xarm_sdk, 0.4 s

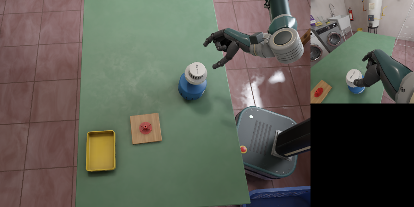R 510 82 221, 52 39 -76, 59 -81 0, 48, tips 15 4 125, 15 89 125, 6 44 75, -10 40 66, -21 39 60. Base. Camera 530 547 915, 12 -33 -94, -94 -35 0
arm.set_servo_cartesian([510.4, 81.9, 220.6, -179.7, -40.3, 36.2])
arm.set_gripper_position(422)
arm.move_thumb(15.4, 3.8, 124.5)
arm.move_index(14.5, 89.2, 125.3)
arm.move_middle(6.0, 43.8, 74.5)
arm.move_ring(-9.7, 40.4, 66.2)
arm.move_little(-21.5, 39.3, 59.7)
base.move(0.0, 0.0, 0.0)

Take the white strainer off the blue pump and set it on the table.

arm.set_servo_cartesian([520.5, 99.2, 194.1, -179.7, -40.3, 36.2])
arm.set_gripper_position(380)
arm.move_thumb(14.4, 5.0, 124.5)
arm.move_index(14.8, 87.0, 125.3)
arm.move_middle(6.0, 42.8, 74.5)
arm.move_ring(-10.7, 40.4, 66.2)
arm.move_little(-20.5, 39.3, 59.7)
